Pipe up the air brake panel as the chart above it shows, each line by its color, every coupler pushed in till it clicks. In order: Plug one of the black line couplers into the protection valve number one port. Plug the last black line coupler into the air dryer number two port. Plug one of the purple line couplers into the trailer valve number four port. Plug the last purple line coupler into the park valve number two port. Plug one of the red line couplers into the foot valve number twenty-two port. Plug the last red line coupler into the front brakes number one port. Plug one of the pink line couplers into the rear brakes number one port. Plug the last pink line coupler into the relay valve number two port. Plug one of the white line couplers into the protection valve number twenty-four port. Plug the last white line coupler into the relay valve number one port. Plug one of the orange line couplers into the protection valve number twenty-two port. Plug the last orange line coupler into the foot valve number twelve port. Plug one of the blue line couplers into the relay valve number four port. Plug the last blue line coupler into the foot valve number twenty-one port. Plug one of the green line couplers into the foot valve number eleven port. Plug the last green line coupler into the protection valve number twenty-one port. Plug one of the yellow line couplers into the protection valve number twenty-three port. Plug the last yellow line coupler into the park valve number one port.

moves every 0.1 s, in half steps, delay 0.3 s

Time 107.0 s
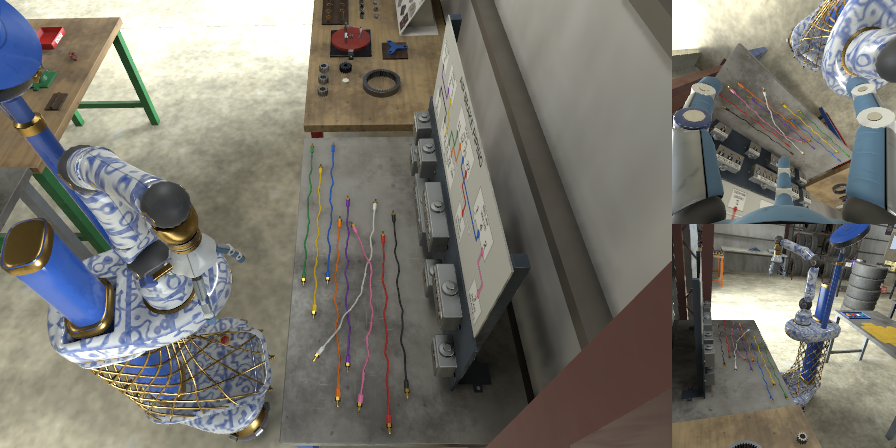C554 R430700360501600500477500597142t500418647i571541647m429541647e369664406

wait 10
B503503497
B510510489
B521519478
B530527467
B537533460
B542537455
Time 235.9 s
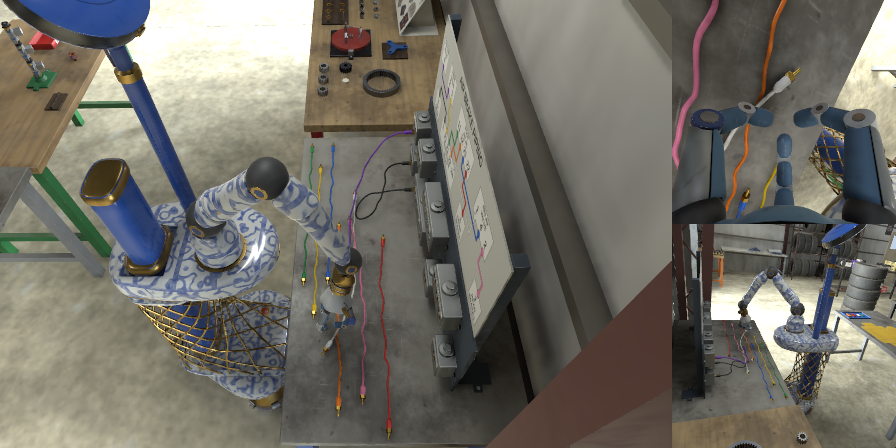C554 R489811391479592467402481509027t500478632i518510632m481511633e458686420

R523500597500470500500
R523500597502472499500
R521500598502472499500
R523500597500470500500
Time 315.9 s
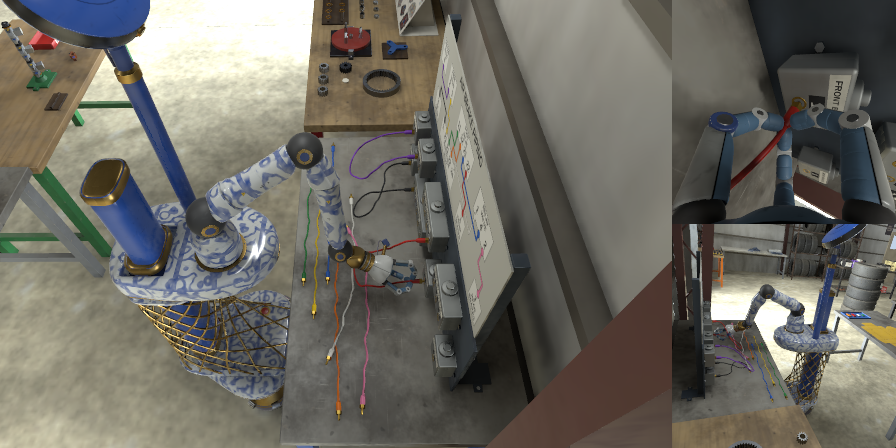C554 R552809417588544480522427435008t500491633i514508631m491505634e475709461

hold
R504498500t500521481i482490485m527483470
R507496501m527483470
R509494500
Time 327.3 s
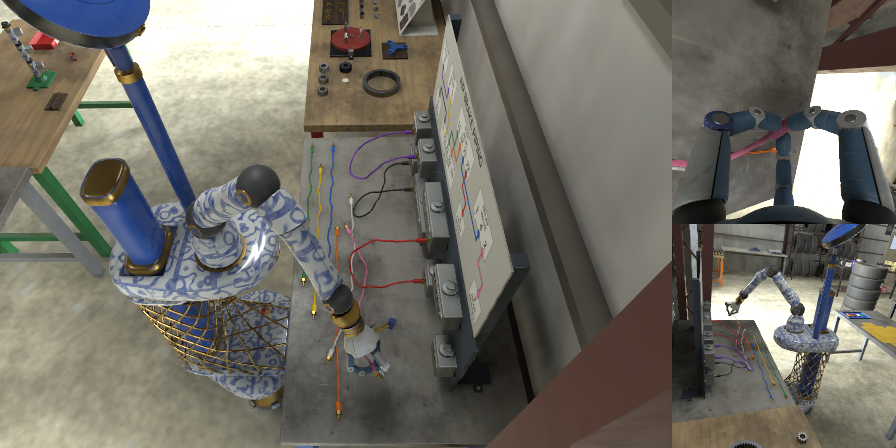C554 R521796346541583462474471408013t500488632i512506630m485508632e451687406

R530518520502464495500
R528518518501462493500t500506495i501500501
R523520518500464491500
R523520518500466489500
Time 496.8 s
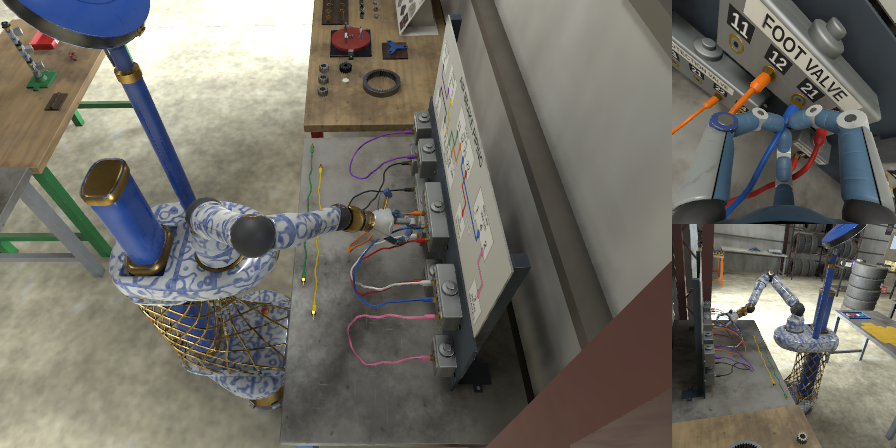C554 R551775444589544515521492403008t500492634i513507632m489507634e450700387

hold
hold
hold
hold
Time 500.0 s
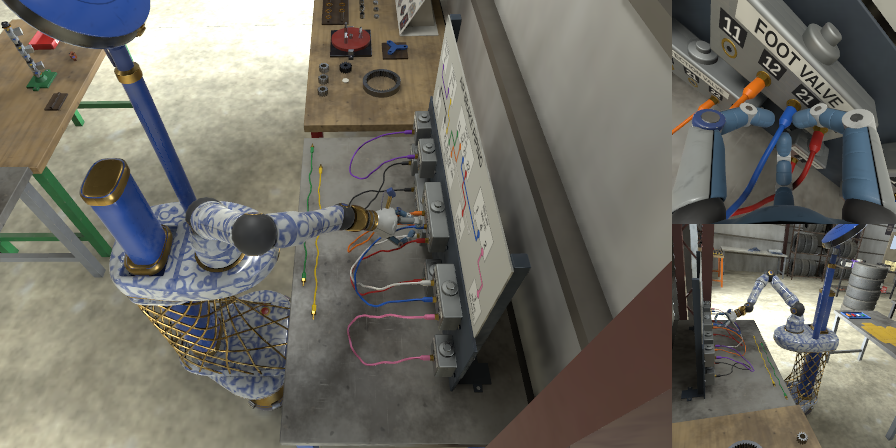C554 R554774444589544515521492403026t500478633i518510632m482511632e451699388

R481488495
R465478494m499500501
R452468490
R446464491498506501500m501500500
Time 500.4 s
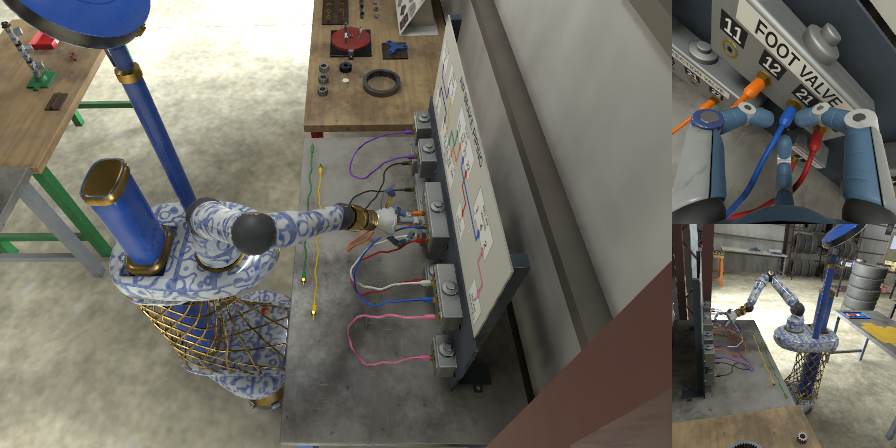C554 R552773444589544515521492403028t500479632i518511633m480512633e449698388

R439468494496522506500m502499500
R437478497495540509500e472426586
R443492499494554511500e496440600
R450504500493560514500e517458599
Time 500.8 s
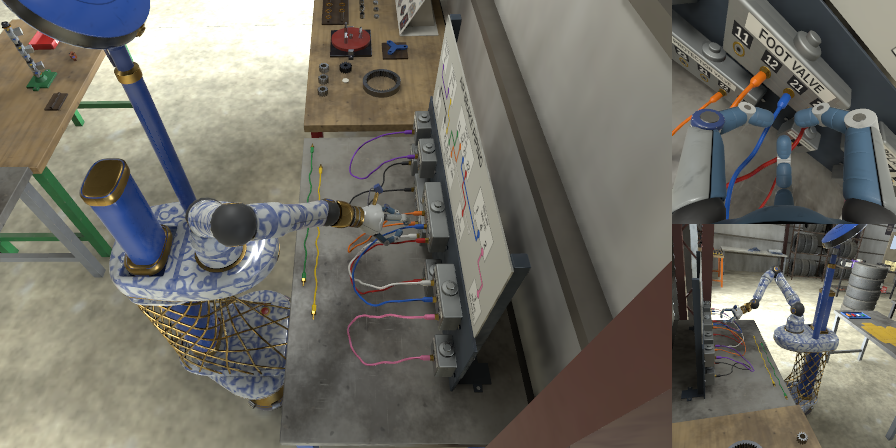C554 R540766442589545509514491401028t500479632i518511633m480512633e439687393

R452508501495560518500e529478586
R452512499497560519500e538496566
R446520497497560519500e548512551
R441530500501560522500e554524540
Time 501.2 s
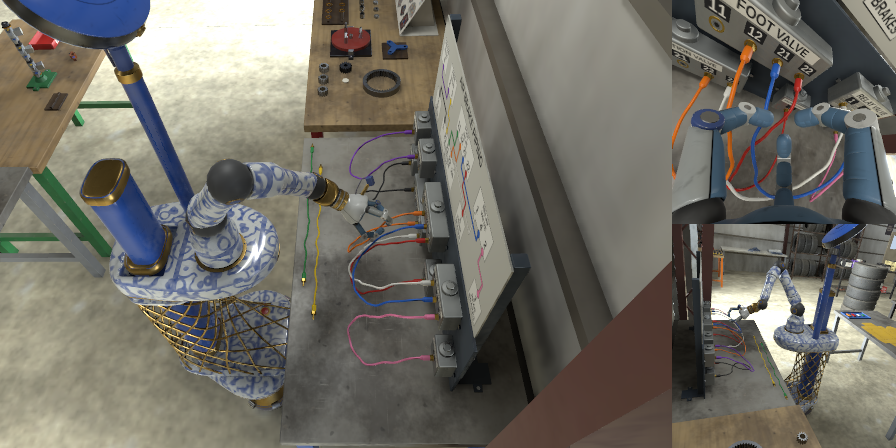C554 R529767441580553473475488404027t500479632i518511633m481511633e441678411

R436540499503560523500e557530530
R431550497508558523500e555534522
R426562495512554523500e550538511
R421568495514552522500e545538498
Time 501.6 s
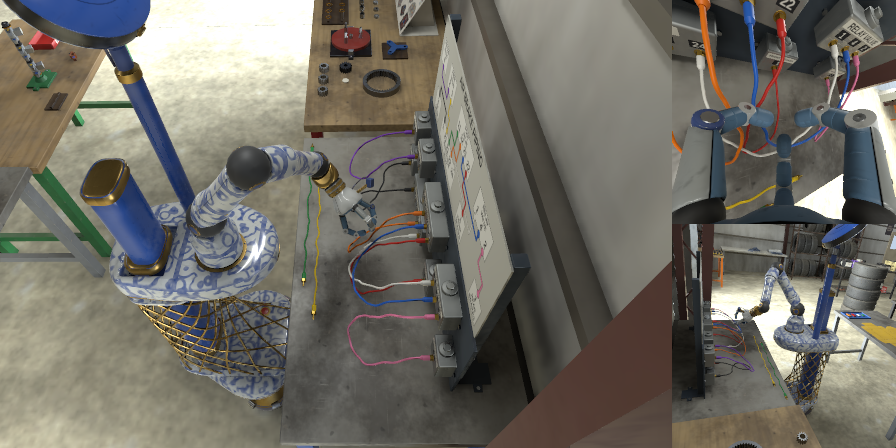C554 R516773439554563444440483422027t500479632i518511633m481511633e451681419

R421570493516548521500e537536490
R421572493519544518500e526532480
R418570492522538515500e515526469
R415568489523528514500e505520461
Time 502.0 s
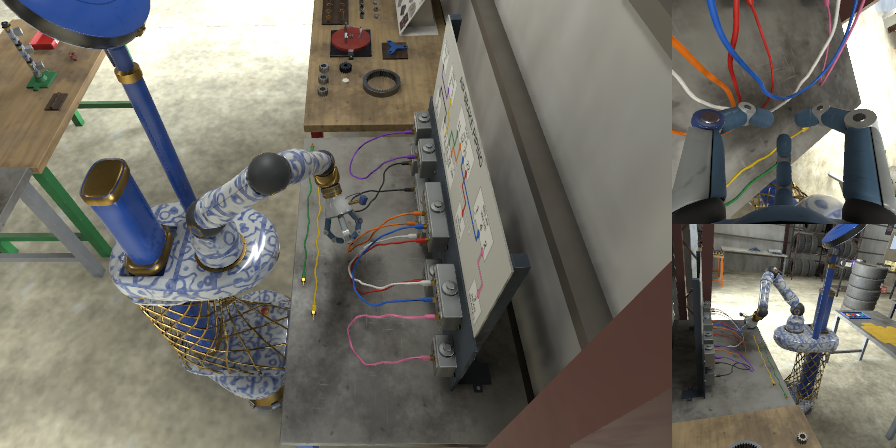C554 R496789438517577438416479450027t500479632i518511633m481511633e460689419

R411564491525516513500e495512454
R413560490526506510500e490510452
R424558491523498507500e494514457
R440554493518496507500
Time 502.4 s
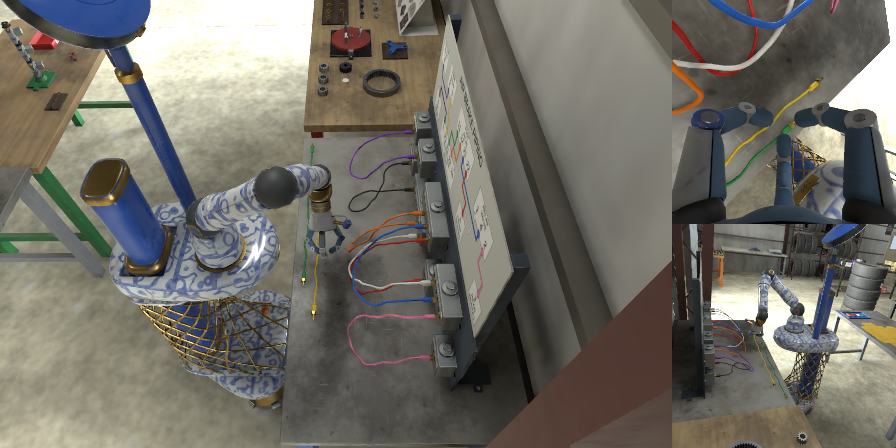C554 R480802437502586449410479461027t500479632i518511633m481511633e461693412

R464546498512498503500
R485534500
R496518500
R500506500501500502500
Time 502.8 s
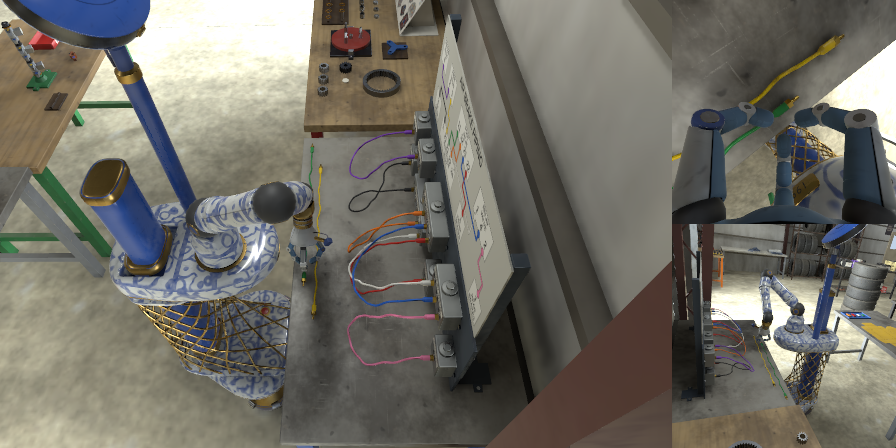C554 R467814436499592460412481457027t500479632i518511633m481511633e462697406

hold
hold
R499512494500494500500
R497526488500488500500
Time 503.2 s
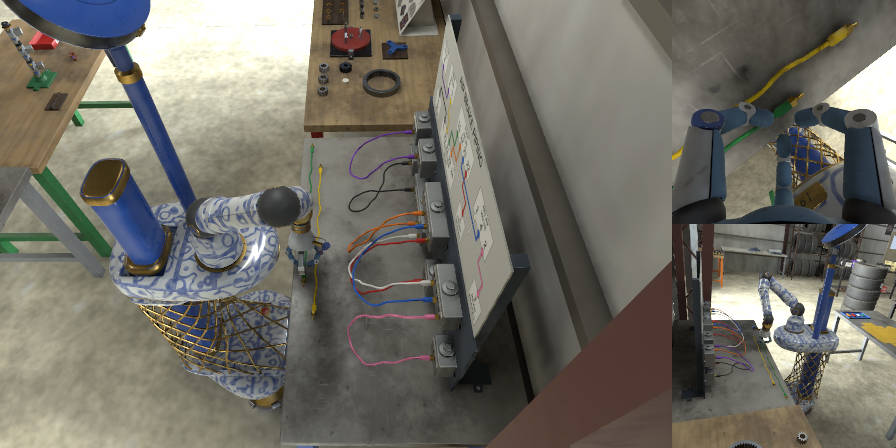C554 R466817436498592461412480457027t500479632i518511633m481511633e463699406

R495534485500486500500
R497536484500486500500e519532489
R498532486
R499524492t500502500i498498500m503498499
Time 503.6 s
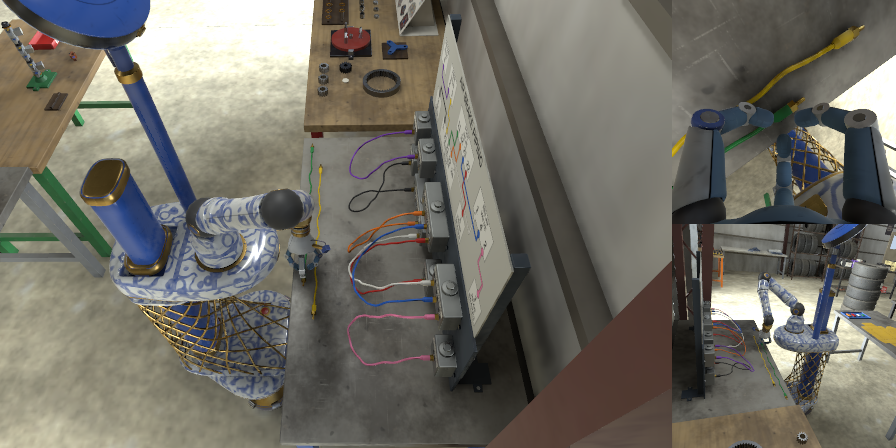C554 R466823433501592461416480450027t500479632i518511633m481511633e466702405

R498514496t500504500i496497500m505497499
R500516496500500500500t500504501i496498501m505497500
R498518496t500504501m504498500
R498518496t500504501m503498500
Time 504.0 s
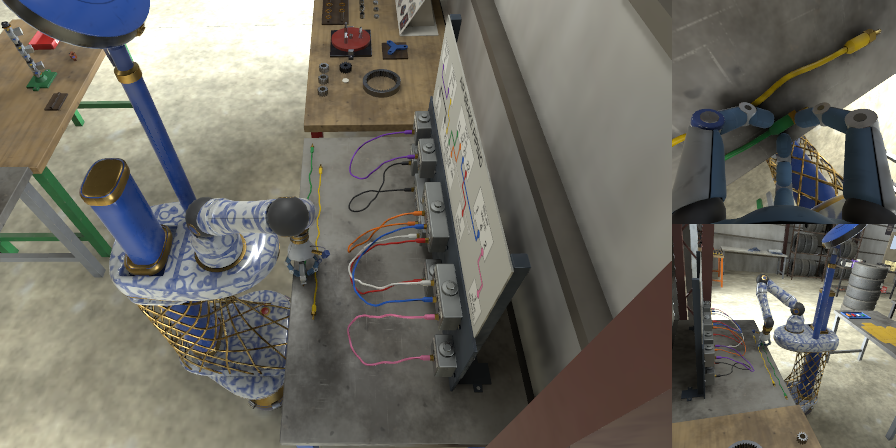C554 R466825432503592461417481448025t500480632i519511632m483510632e468705404

Rt500499501m501500500
Rt500500499i500499501m502499499
Rt500503498i496497499m505497496
Rt500506497i493495497m509495494
R499514498t500507497i491494497m510494493
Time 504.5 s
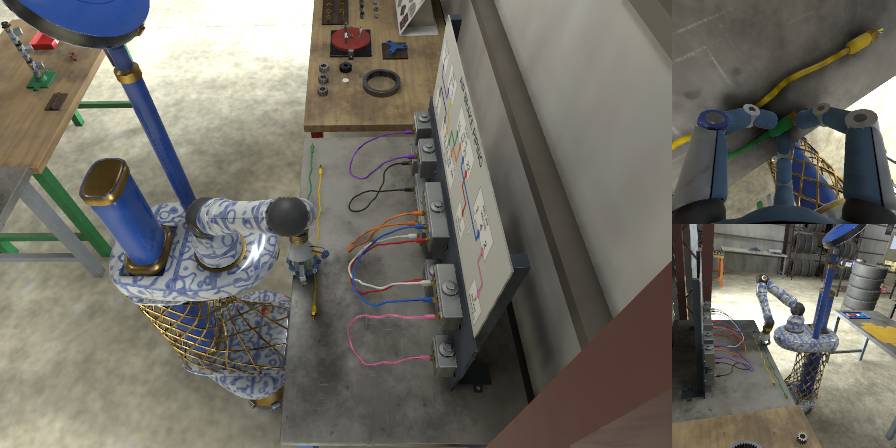C554 R466826432505592461417482448020t500483632i518511631m486508633e468706404

R497510499497500503500t500506498
R497506499484500503500
R497502499470500502500m509494494
R499502498461502502500t500506498i498499501
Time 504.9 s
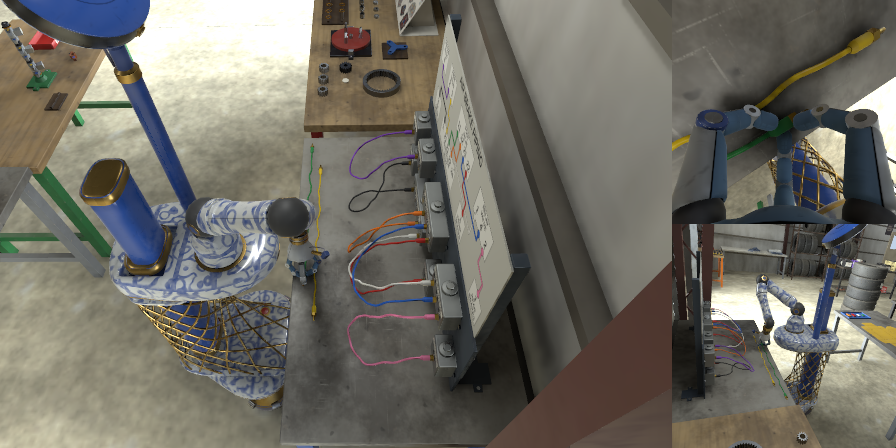C554 R466826432505592461417482448014t500484630i513507627m489508632e468706404

R501502497461502502500t500506498i498499501m508493494e548546580
R501500497461502500500t500506498i498499501
R501502497459502500500
R503502497459504500500t500507497i497498500m509491493
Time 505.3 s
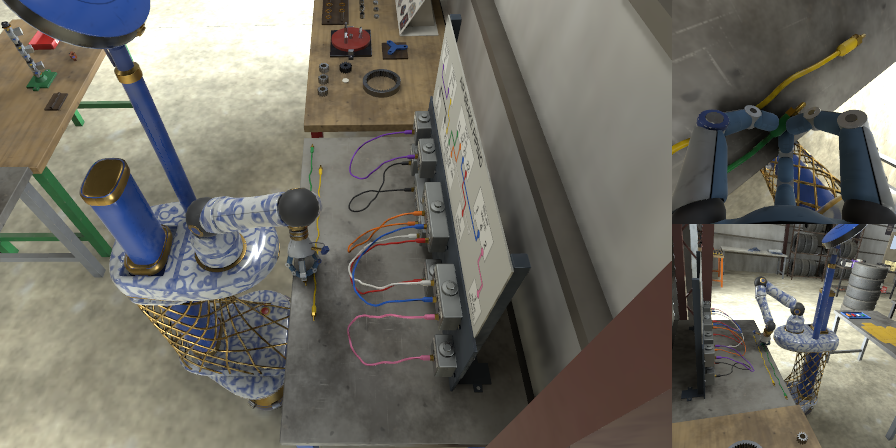C554 R466825432505581442416472453010t500485630i510506627m491509632e477711418

R503498497461504502500e524552566
R505490496475504502500
R505480496t500507497i496498499m509490492
R503484497
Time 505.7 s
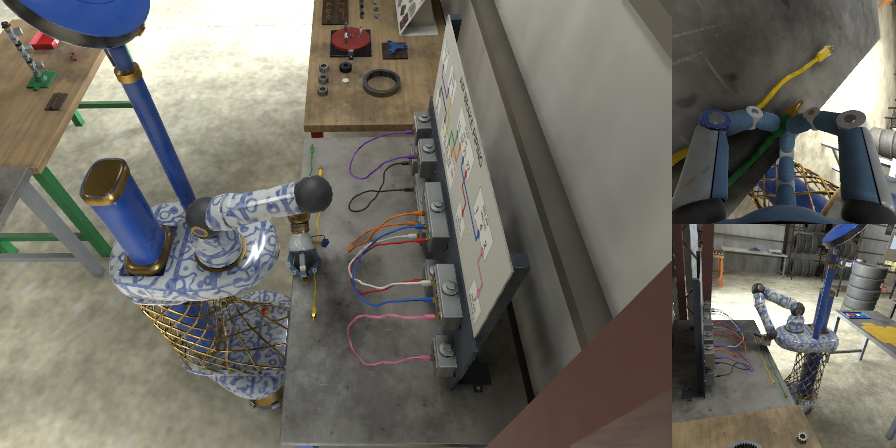C554 R467823431505563422415462464009t500486631i510505628m491510633e483720434

R500492500498502501500t500505497i499500501m506492494
hold
hold
R501480502498500501500
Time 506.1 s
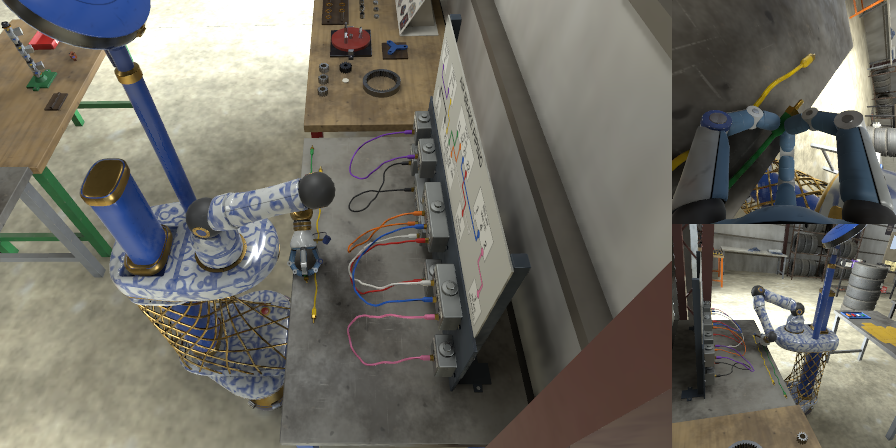C554 R467820431503560420415460467008t500486632i508504627m492509634e483719434

R505458502
R518440505503496501500t500505497i501501502m506492494e473442479
R532426512506492499500e462430473
R541416515506492499500e451422473
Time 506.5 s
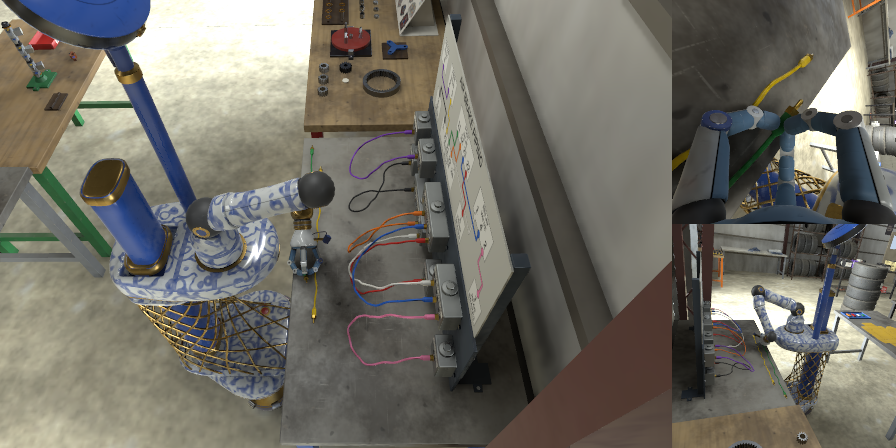C554 R468816431503559419415459467008t500486632i508504627m492509634e481715434

R547412519507490501500i500500501m507492493e445422474
R552410519507488501500t500506496i499500500e441426475
R553412521506486504500m508491492e444436481
R555428526505478507500e458456488
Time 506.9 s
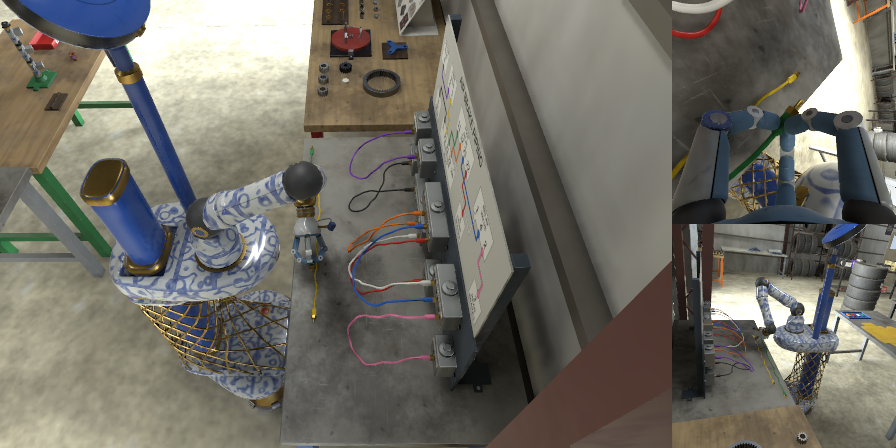C554 R475801434507563422417461461008t500486632i509505628m492509634e471698428

R555446531501470508500e474474496
R550464530499466507500e487488501
R548476529497464508500
R543484529496464511500
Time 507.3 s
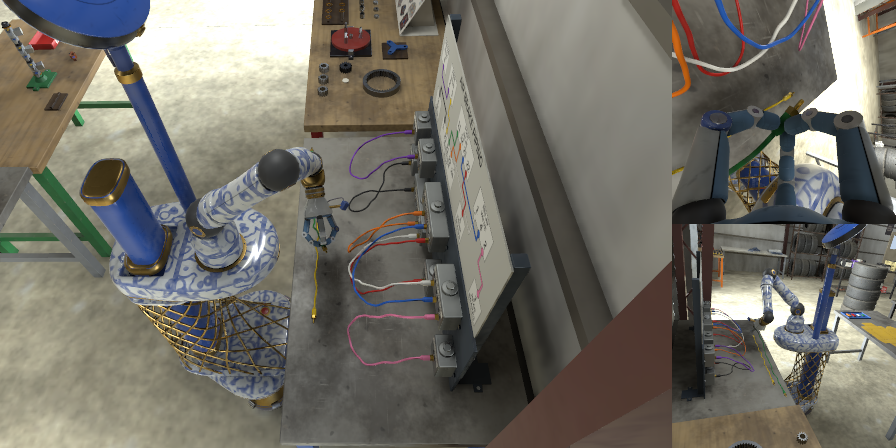C554 R488783440517567428427460445008t500486632i508505627m492509634e461688425

R543486529496464511500
R543486529497464508500t500505497i500500501m506492494
R543484529496464506500t500506497i499500501m507491493
R542484527494464507500t500506496e499500494
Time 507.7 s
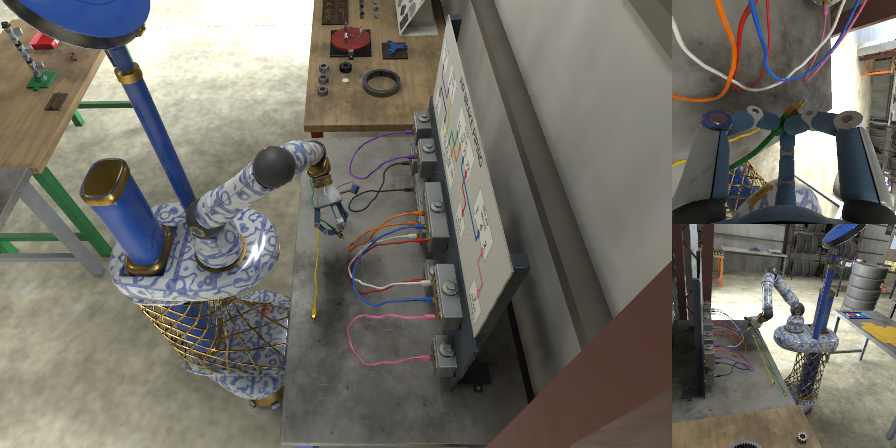C554 R498779446530567432447453430008t500486632i508505627m492509634e461688426

R542484527495462509500e500502491
R542484527495464509500
R542484527494464507500
R541484530494464507500
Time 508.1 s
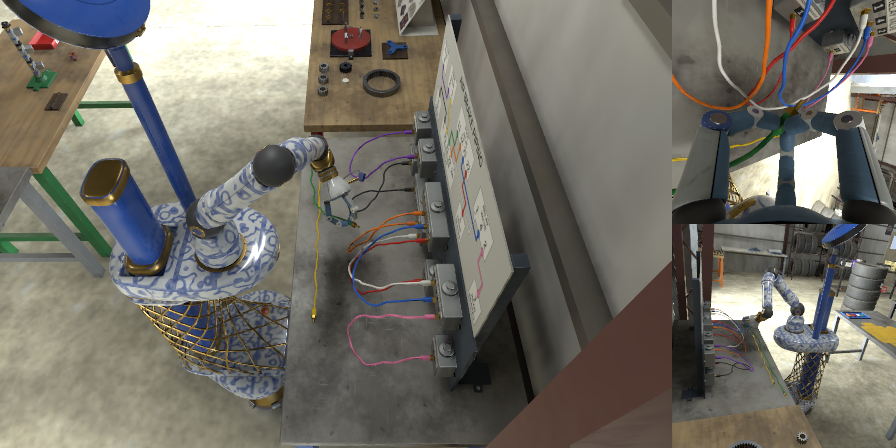C554 R508775453543567440470448420008t500486633i508505627m492509634e461688426

R543484529494464507500
R542484527493464505500
R542484527493464505500
R542484527492464506500e501504487
